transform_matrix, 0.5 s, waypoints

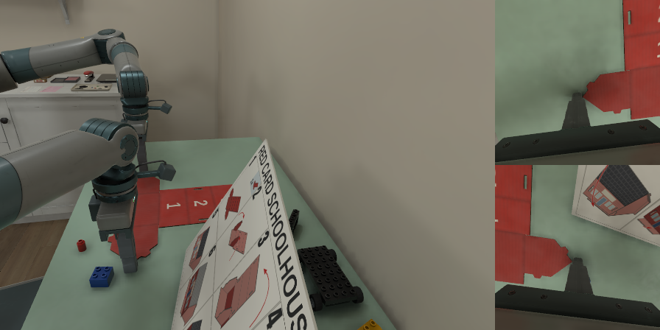R 427 -447 862, 0 0 -100, -21 -98 0, 0. L 513 -57 862, 0 0 -100, -21 -98 0, 0. Camera 425 -926 1317, 41 79 -46, 90 -43 5
right matrix: 0.977 -0.215 -0.001 0.427 -0.215 -0.977 -0.003 -0.447 0.000 0.003 -1.000 0.862; gripper: 0.000
left matrix: 0.978 -0.210 0.002 0.513 -0.210 -0.978 0.001 -0.057 0.002 -0.001 -1.000 0.862; gripper: 0.000

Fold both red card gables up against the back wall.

right matrix: 0.978 -0.207 0.014 0.429 -0.207 -0.976 0.063 -0.440 0.000 -0.065 -0.998 0.883
left matrix: 0.978 -0.209 -0.013 0.512 -0.210 -0.976 -0.066 -0.064 0.001 0.067 -0.998 0.882
